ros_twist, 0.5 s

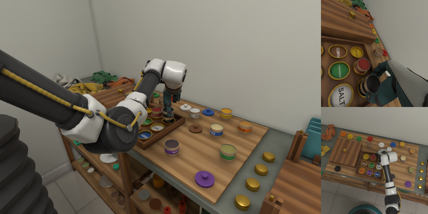R 571 -374 81, 0 0 -100, 97 26 0, 43, tips 15 16 124, 24 74 125, 6 74 125, -10 43 56, -22 42 51. Base. Camera -118 -500 456, 87 20 -45, 21 -98 -3

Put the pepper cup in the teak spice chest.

twist: {linear: {x: 0.001, y: -0.004, z: -0.031}, angular: {x: 0.00, y: 0.00, z: 0.00}}
gripper: {position: 0.028}
thumb: {thumb_x: 0.000, thumb_y: 0.000, thumb_z: 0.000}
index: {index_x: 0.000, index_y: 0.000, index_z: 0.000}
middle: {middle_x: 0.000, middle_y: 0.000, middle_z: 0.000}
ring: {ring_x: 0.000, ring_y: 0.000, ring_z: 0.000}
little: {little_x: 0.000, little_y: 0.000, little_z: 0.000}
cmd_vel: {linear: {x: 0.000, y: 0.000}, angular: {z: 0.000}}
